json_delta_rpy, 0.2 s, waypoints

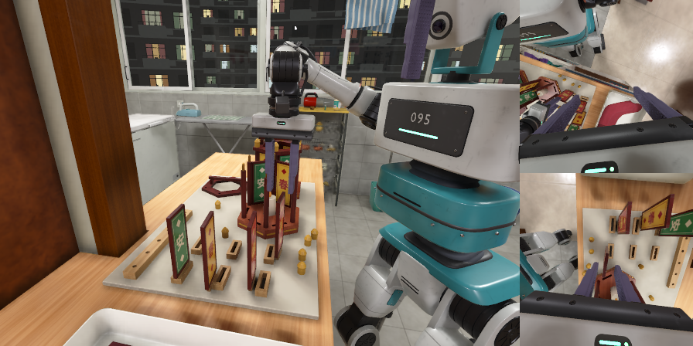R 427 -88 203, 0 0 -100, 83 -55 0, 38. L 330 201 455, 0 0 -100, 0 100 0, 128. Base. Camera 645 440 442, -28 -90 -34, -95 30 1

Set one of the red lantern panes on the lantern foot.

{"right": {"position": {"x": -1.0, "y": -0.2, "z": -12.0}, "rotation": {"roll": -0.3, "pitch": 0.2, "yaw": -0.4}}, "left": {"position": {"x": -0.1, "y": -0.7, "z": 0.0}}, "base": {"forward": -0.6, "left": 0.0, "turn_left": 0.0}}
